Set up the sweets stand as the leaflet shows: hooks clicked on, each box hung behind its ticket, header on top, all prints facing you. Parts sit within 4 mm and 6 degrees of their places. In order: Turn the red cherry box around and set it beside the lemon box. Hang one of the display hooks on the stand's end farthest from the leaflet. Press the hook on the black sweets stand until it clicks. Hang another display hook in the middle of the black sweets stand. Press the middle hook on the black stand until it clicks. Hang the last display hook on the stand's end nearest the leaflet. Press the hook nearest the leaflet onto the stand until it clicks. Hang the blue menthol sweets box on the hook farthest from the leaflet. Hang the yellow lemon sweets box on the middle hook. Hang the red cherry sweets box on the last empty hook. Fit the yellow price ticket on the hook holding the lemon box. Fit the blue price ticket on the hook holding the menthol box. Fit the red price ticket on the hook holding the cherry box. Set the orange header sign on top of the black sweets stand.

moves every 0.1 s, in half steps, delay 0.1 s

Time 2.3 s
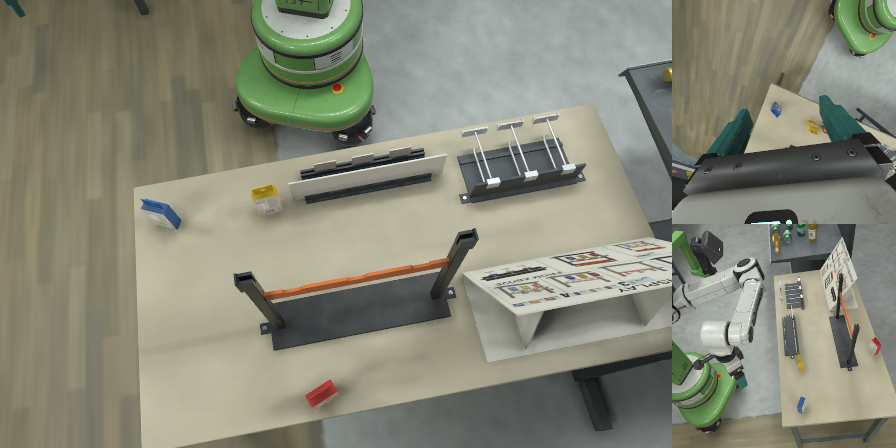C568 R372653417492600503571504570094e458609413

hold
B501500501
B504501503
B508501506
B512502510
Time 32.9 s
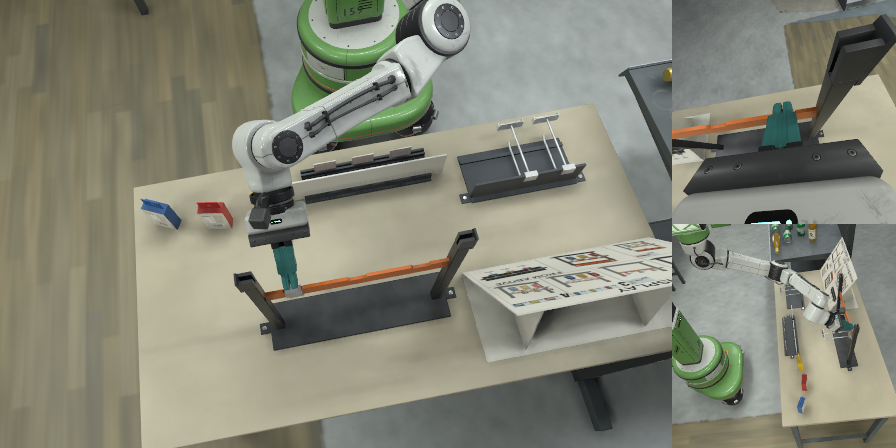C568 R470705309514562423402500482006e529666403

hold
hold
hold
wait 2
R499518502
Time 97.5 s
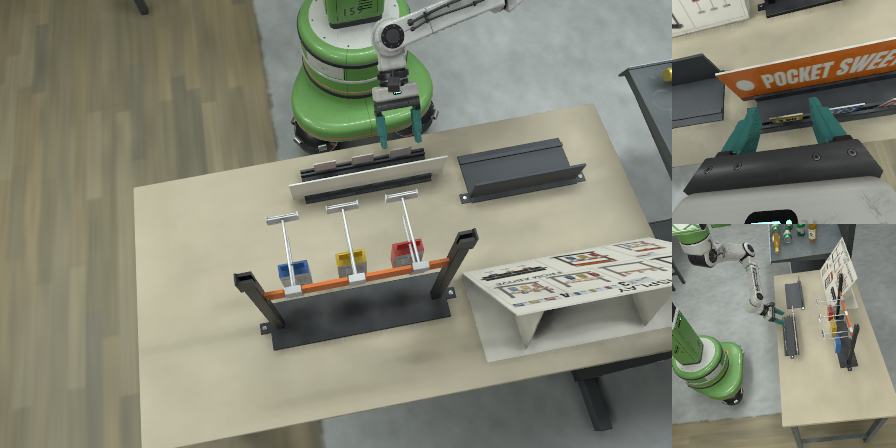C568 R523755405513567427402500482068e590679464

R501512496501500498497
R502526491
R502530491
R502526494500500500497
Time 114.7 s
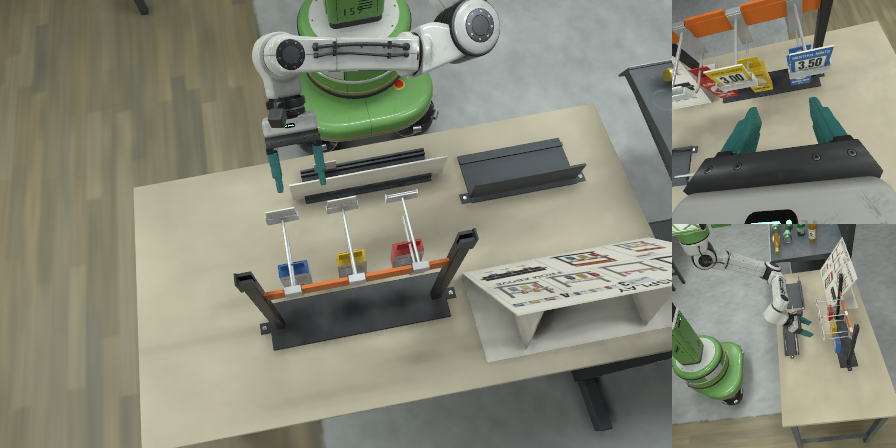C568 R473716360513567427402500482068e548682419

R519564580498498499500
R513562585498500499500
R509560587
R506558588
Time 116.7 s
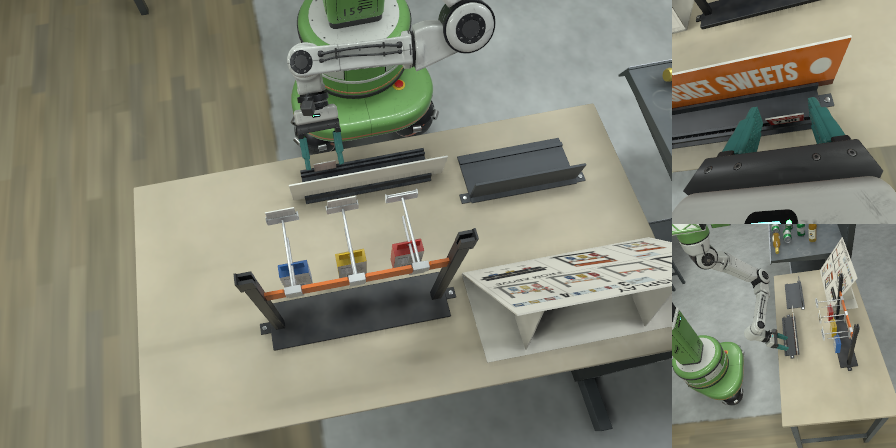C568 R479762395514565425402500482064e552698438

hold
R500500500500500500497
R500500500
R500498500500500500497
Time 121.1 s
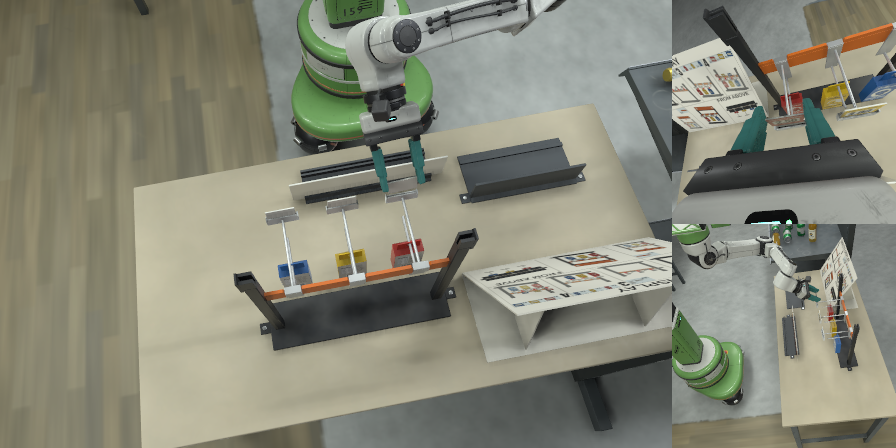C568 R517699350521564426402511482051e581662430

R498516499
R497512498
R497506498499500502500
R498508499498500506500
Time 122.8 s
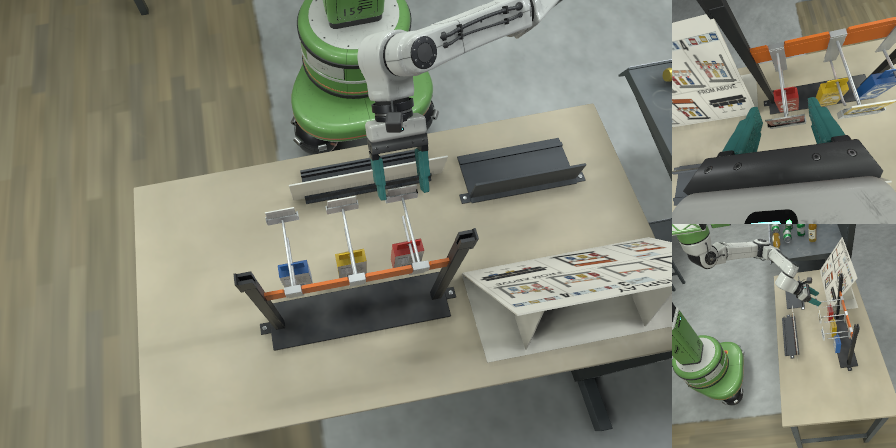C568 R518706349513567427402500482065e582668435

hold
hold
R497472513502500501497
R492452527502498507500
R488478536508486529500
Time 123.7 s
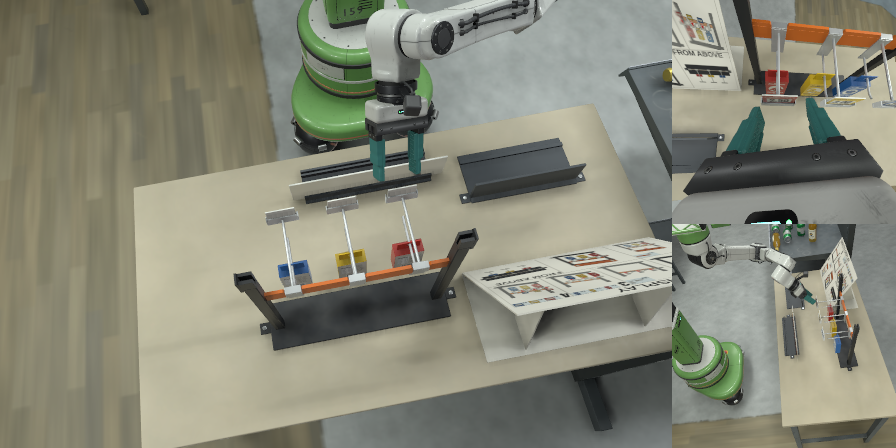C568 R515704359500577436410472466059e582676442

R482542537526468558500
R481542538530466556497
R481540538533466553500
R482540539536464548497e454558543
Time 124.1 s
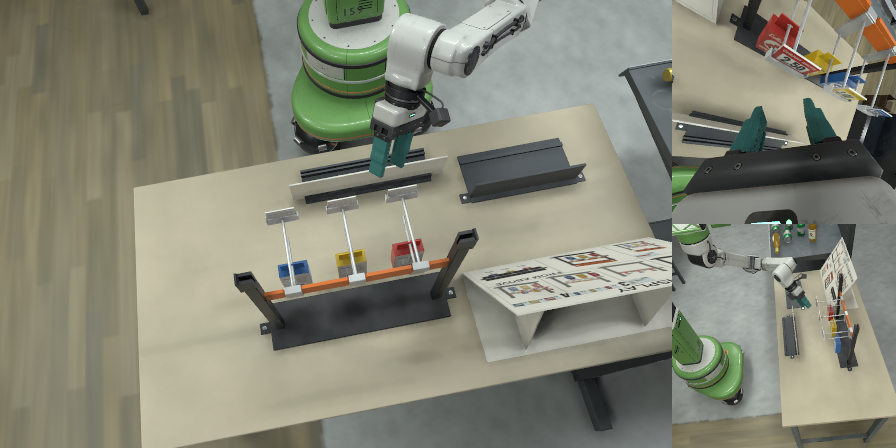C568 R511714367479584449441448439053e576691455

R482542539540464546500
R481542541542464544497
R482540539544466541500
R482538539549466538497
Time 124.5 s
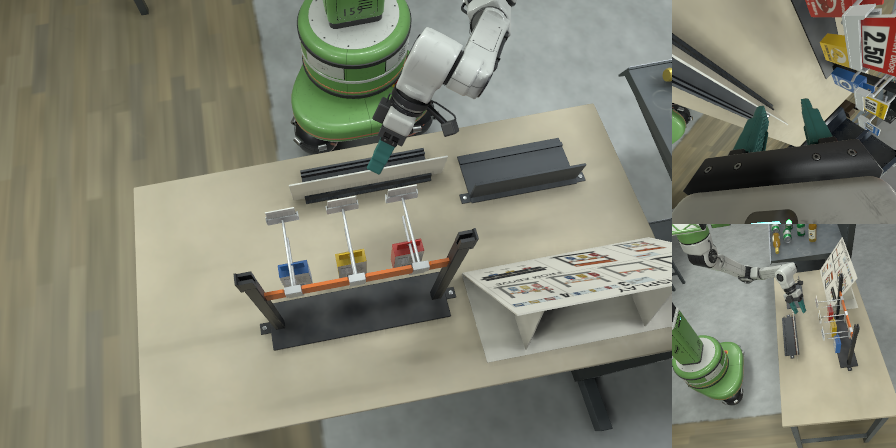C568 R507723376460585466480456413047e566703464

R482540539550466536500
R485554536545470530497
R487564530537476524500
R491560518525486514497
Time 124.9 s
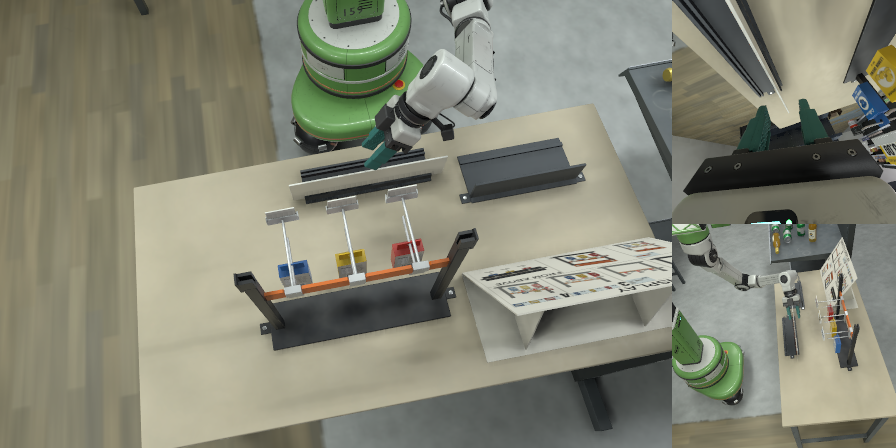C568 R503733384444581484511488401041e557710470

R497548508511496506500
R502532501502500501497
R502516501500500500500
R500506500500500500497
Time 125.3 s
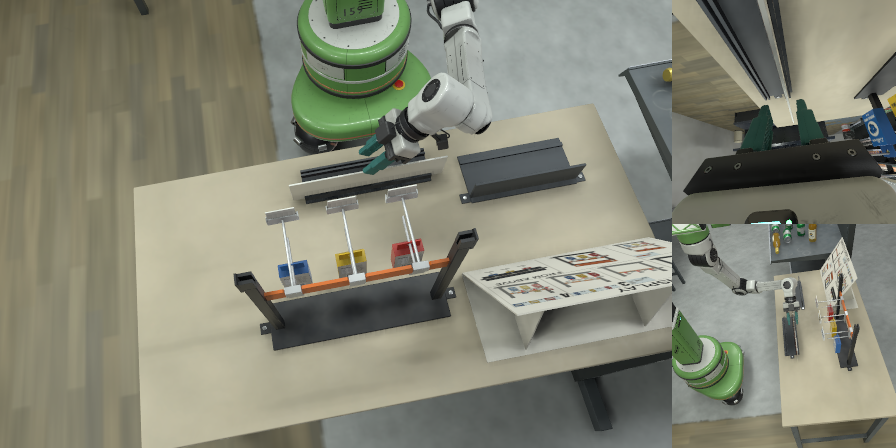C568 R502743386439579489518501402035e551713473

hold
R500500500498500499497
hold
hold
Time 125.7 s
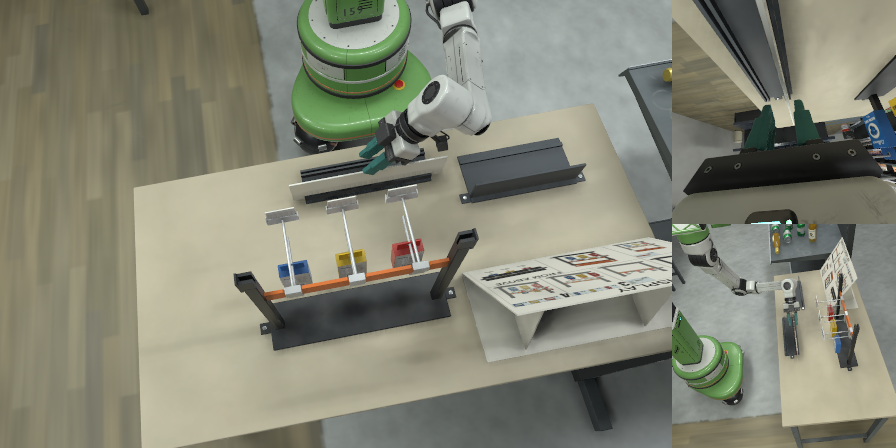C568 R502744386439579489518500402029e551713473

R500522500501500498489
R500542500
R500548500
R500542500
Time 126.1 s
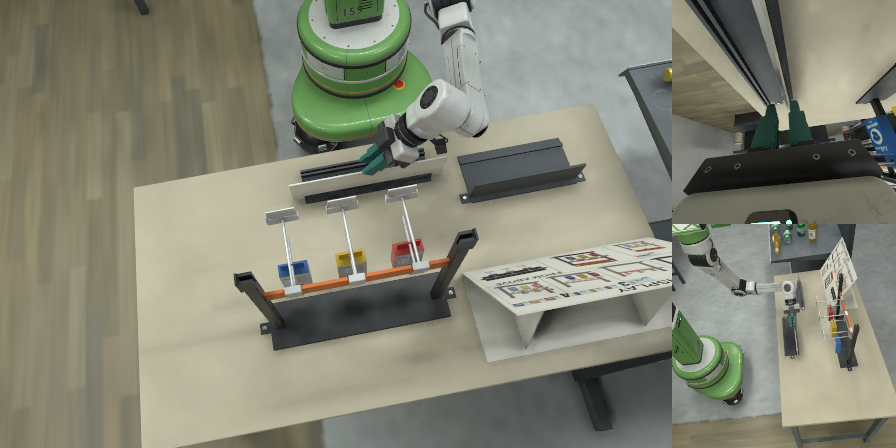C568 R502749386440579489518500402018e550713474

R500526500
R500508500
hold
R500500500500498500482
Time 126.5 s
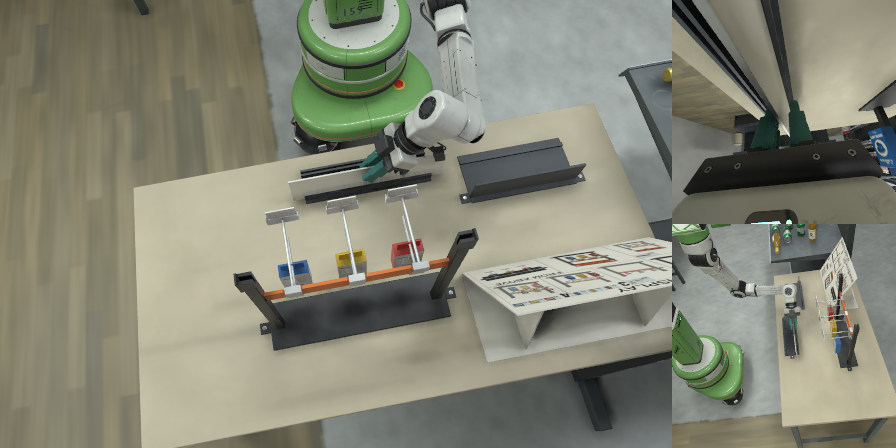C568 R502755386440579489518500402018e548714474

R500500500
hold
hold
hold
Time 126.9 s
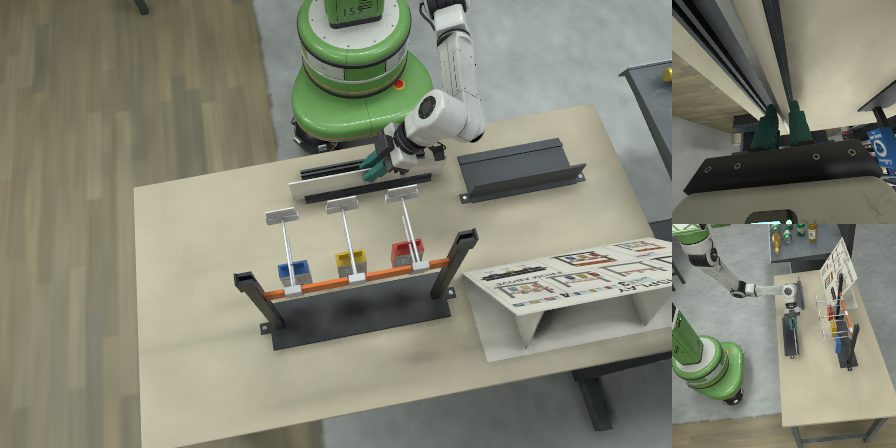C568 R502755386440579489519500402018e548714475

hold
hold
hold
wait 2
R500476500
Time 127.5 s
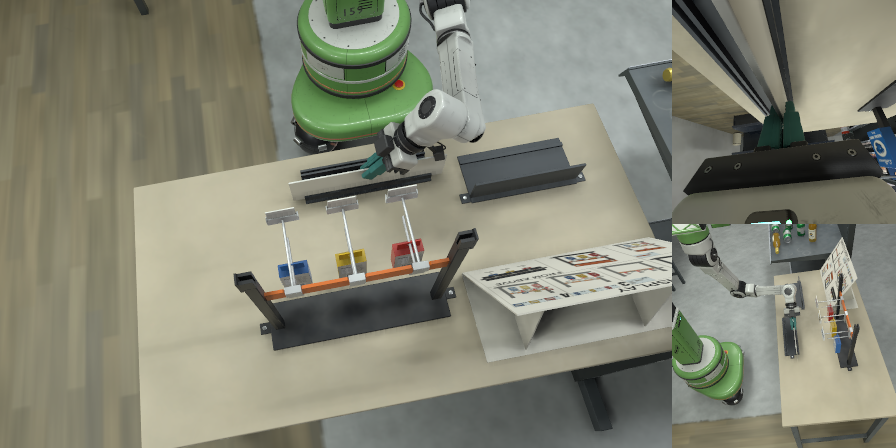C568 R502755386440579489519500402007e548714475

R500452500
R500432497
R499420492
R497408478e542472454
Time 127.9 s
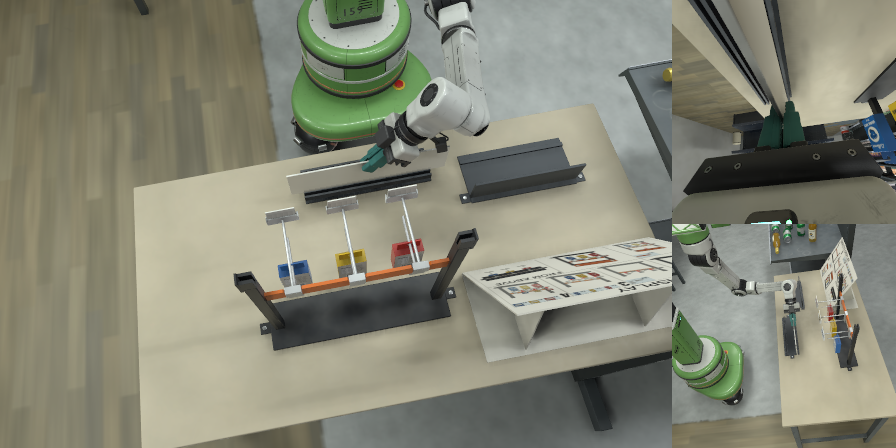C568 R502744386440579489519500402007e550713473

R495404464e549462436
R493404457500502503500e545458428
R492404454e536454427
R495404451e532450426
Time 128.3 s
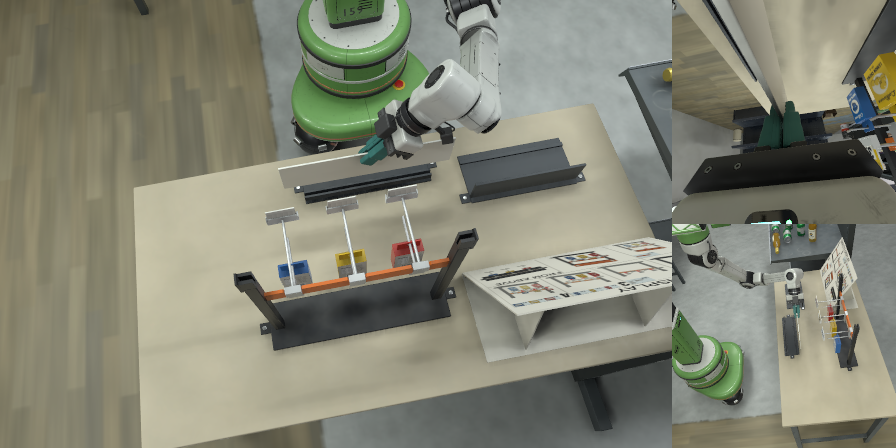C568 R501723378439579490518501402007e560706460

R495406451e526446427
R493408450499498502500e522444429
R493408447e516440429
R491408446499500502500e510436427
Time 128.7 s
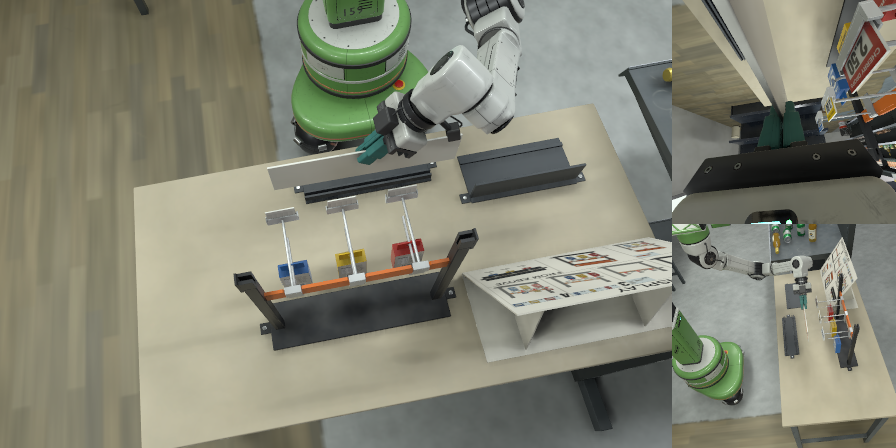C568 R500703367439579489518501402007e565693443

R493410444e506432429
R492412441
R493414437
R491418433499500502500
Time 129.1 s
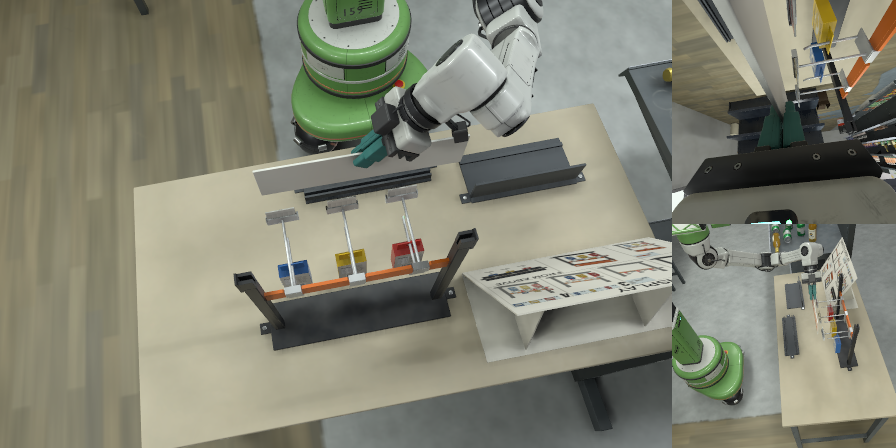C568 R498683354439578490518501402007e567678427

R491422430
R492426426499498502500
R491430423
R490434417
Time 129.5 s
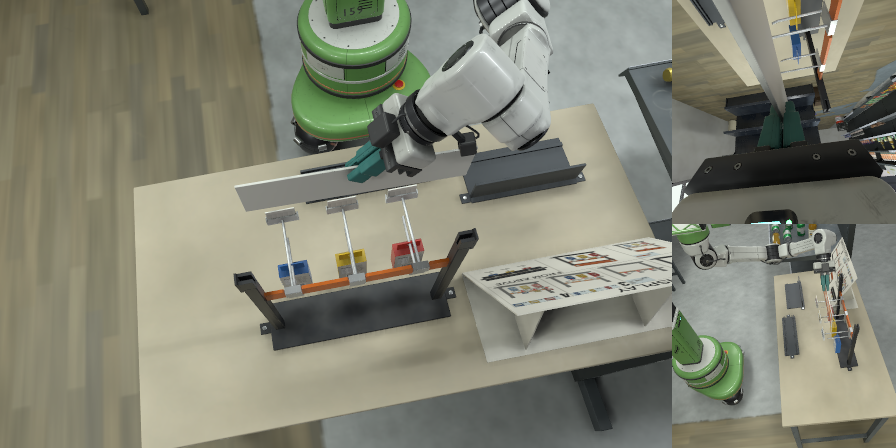C568 R496667338438578490518501402007e561662413

R491444413497500500500
R497470415
R505498418
R507514435
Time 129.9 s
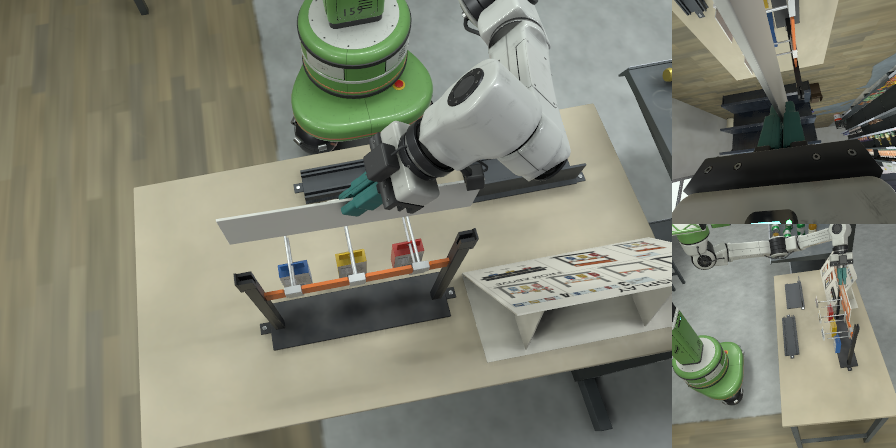C568 R495657320437577490517501402007e550644402

R506522459
R505522481
R505518494
hold
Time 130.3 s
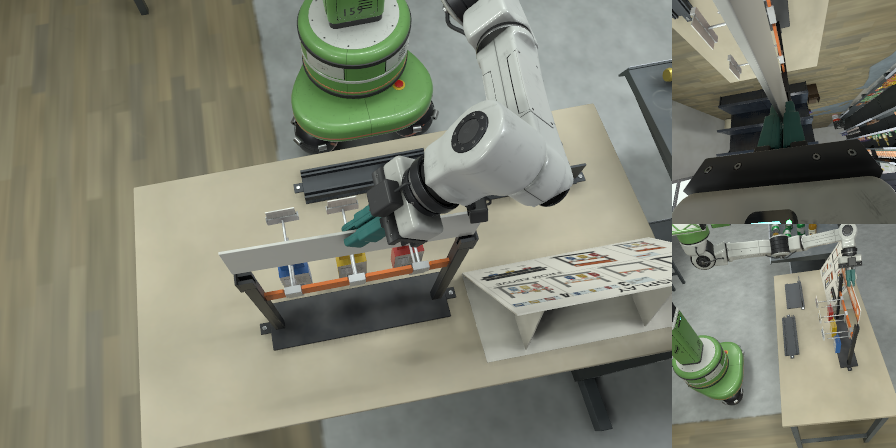C568 R495661312437577489518500402007e542637398

hold
R500500500
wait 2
R499504502502498501500
R499510502
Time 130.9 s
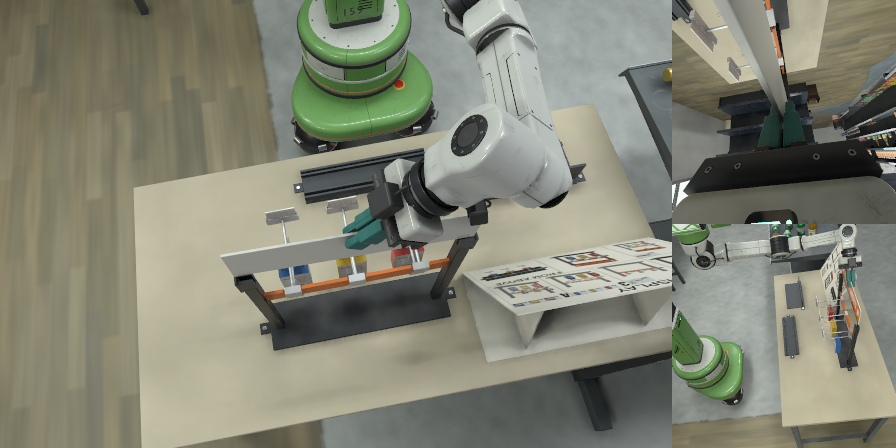C568 R496662312438577489518500402007e542638398

R500518503
R500520503
R503516502
R504506501
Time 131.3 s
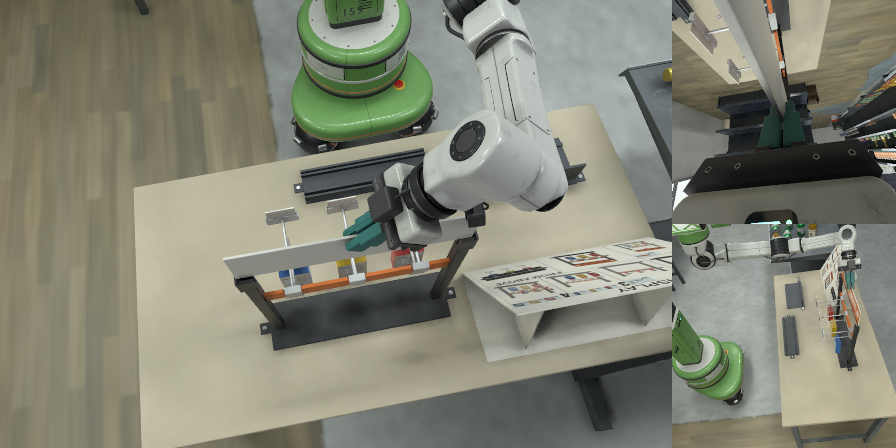C568 R496666312437577489519501402007e542640399

R504504501
R500506500502500497500
R497510500501500496500
R496514502501500496500
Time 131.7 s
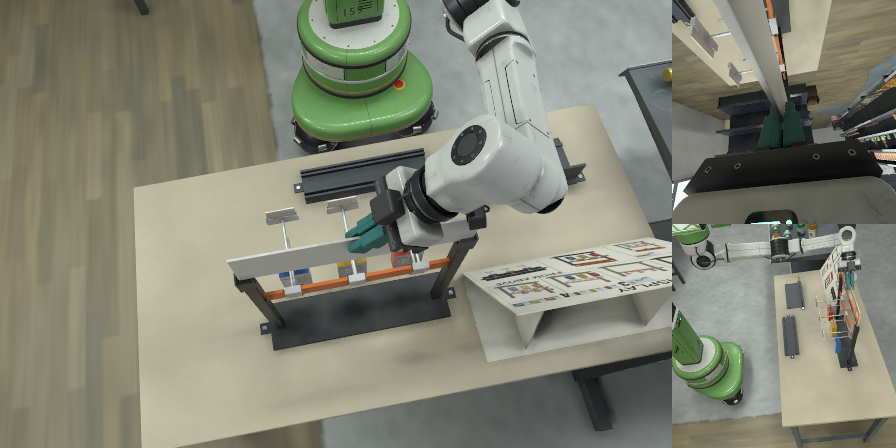C568 R496667312438578489519501402007e542641399

R499520502
R497524500
R498522499
R500518500
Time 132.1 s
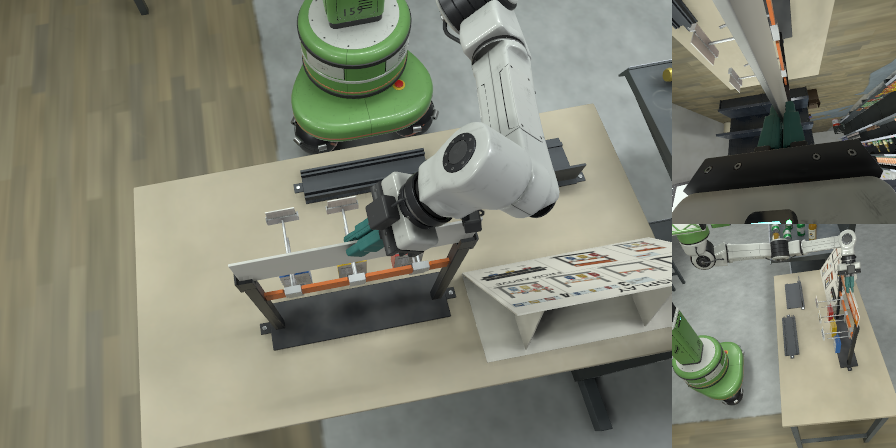C568 R496672312439579490519502402007e542643399

R500512500
hold
hold
R499506502500500500522
hold
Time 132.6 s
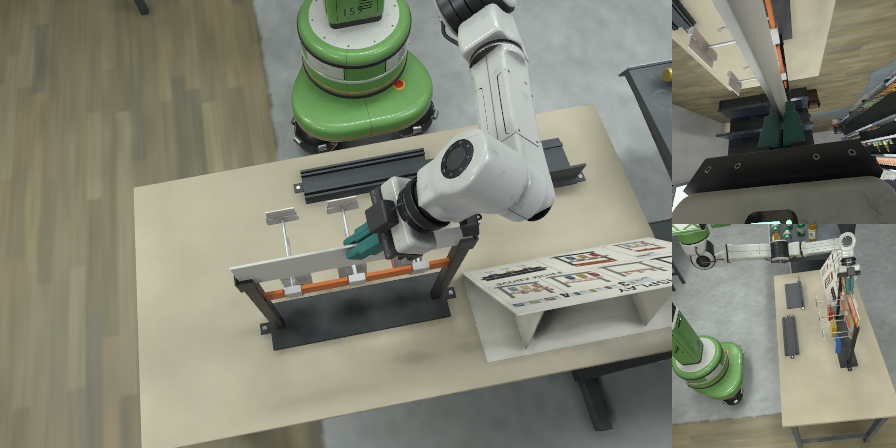C568 R496674312439579489519501402007e541644399

hold
hold
R500502500
hold
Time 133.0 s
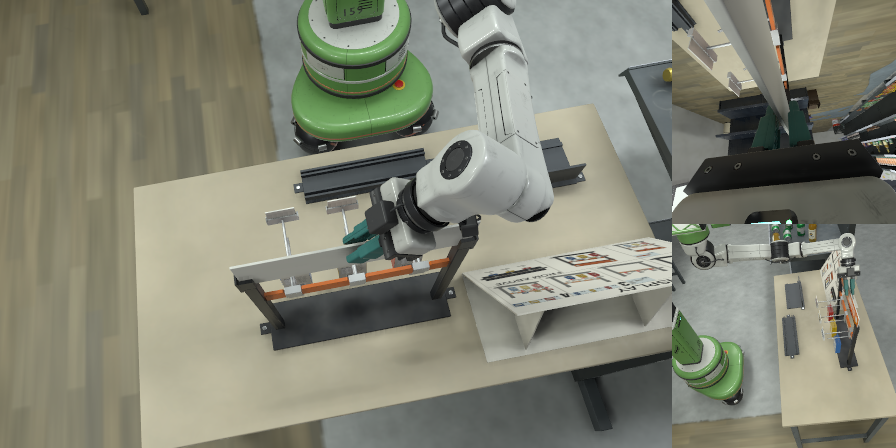C568 R495675312439579489519501402022e541644399

hold
hold
hold
hold
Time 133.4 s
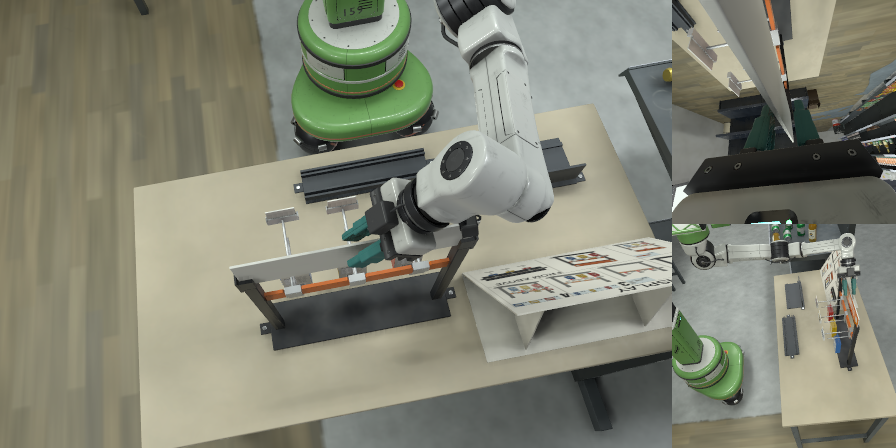C568 R496675312439579489519501402029e541644399

hold
R508472503e511480499
R515444507500500500540
R519428522500500500540
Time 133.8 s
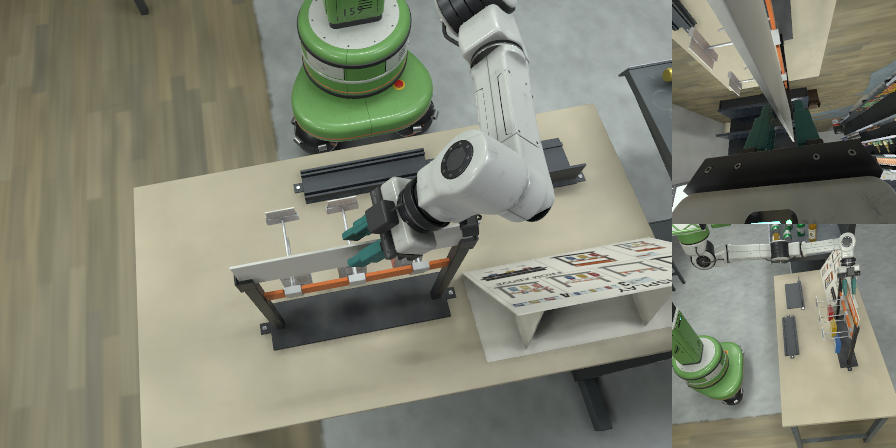C568 R496673313439579490519502402029e542643399

R514430541500500500540
R506448568500500500540
R497470589500500500540
R495482599500500500535
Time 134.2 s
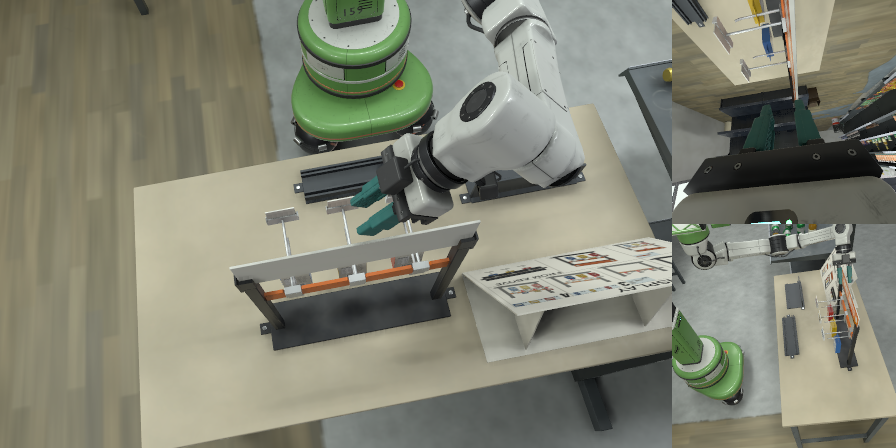C568 R499659321440579489519501402036e552643402

R495482602e551546539
R496484585e540532533
R497488563
R496494535
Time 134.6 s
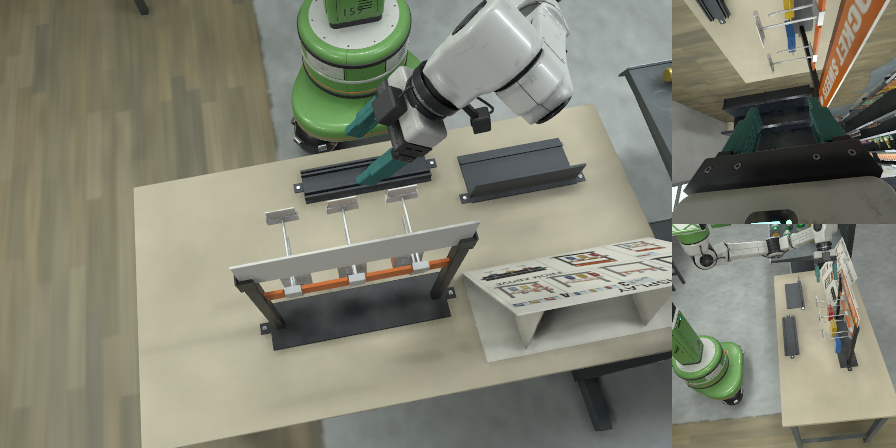C568 R498655341440579488520500402071e563653411

R497498513
hold
hold
hold
